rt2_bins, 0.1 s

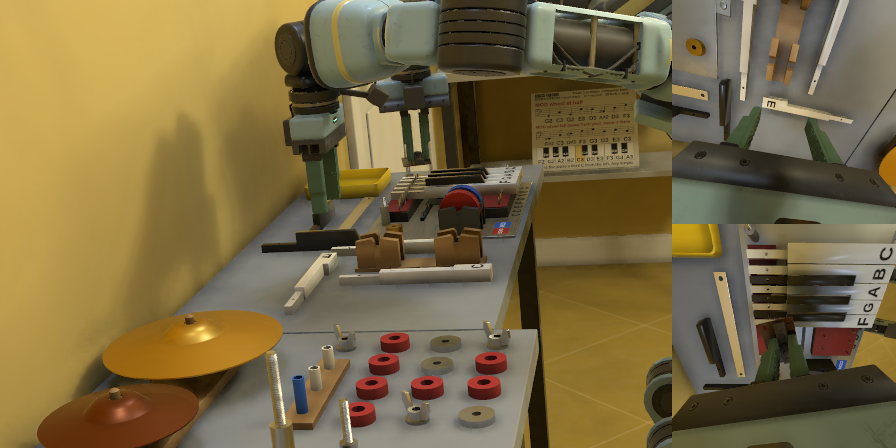R 497 -7 97, 0 0 -100, -97 -24 0, 13. L 569 297 106, 1 0 -100, -1 100 0, 62. Base. Camera 146 1732 468, 27 -93 -26, -96 -25 -11

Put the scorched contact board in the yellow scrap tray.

0 143 112 125 129 128 158 233 128 128 128 128 128 128 111 128 128 128
